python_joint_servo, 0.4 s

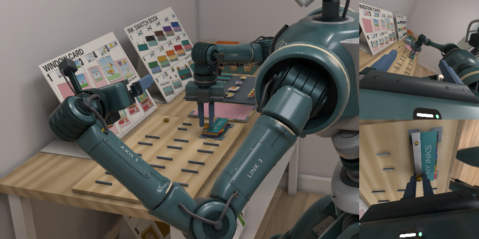R joints 63 41 -67 119 -106 103 152, 383 -146 54, 0 0 -100, -99 -17 0, 17. L joints 27 45 21 96 -48 100 -25, 390 317 311, 8 -99 -7, -94 -10 33, 110. Torso joints 330. Base. Camera -123 1216 652, 37 -85 -37, -92 -38 -5
right.servo_j([1.092, 0.716, -1.165, 2.074, -1.853, 1.800, 2.648])
right.gripper.move(0.017)
left.servo_j([0.472, 0.791, 0.371, 1.672, -0.838, 1.752, -0.438])
left.gripper.move(0.110)
torso.move(0.330)
base.move(0.000, 0.000, 0.000)

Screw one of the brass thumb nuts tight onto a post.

right.servo_j([1.091, 0.716, -1.166, 2.073, -1.856, 1.798, 2.648])
right.gripper.move(0.032)
